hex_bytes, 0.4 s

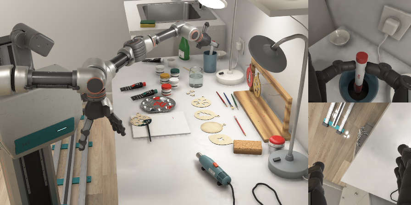R -200 736 1207, 0 100 0, 75 0 66, 126, tips 0 -75 145, 23 74 147, 0 74 147, -23 74 147. L 305 820 2309, 60 53 60, 69 4 -72, 12, tips 0 17 128, 23 -91 138, 0 -12 132, -23 -91 138. Base. Camera 970, -2 45 89, 100 3 0

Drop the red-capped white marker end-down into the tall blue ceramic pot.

8008008008008008000008008008008008008008008008008008008006F480A8A4800800800FFF80081B80D8008088018007D0822800808801800800800
